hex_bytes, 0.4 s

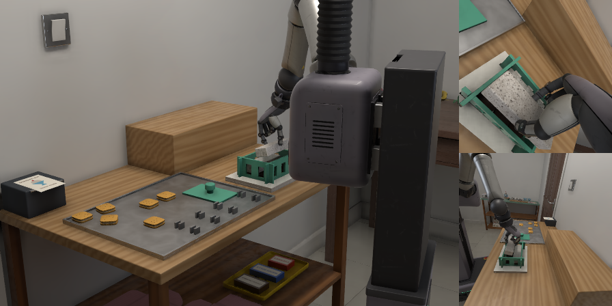R 120 512 1738, 19 97 -15, -76 24 60, 24, tips 13 14 104, 13 63 105, 6 38 53, -8 36 46. Base. Camera 1421, 0 30 95, 100 1 0

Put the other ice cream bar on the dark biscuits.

7ED8358FC8128157FCE34800800800800800800800800800800800800800800800
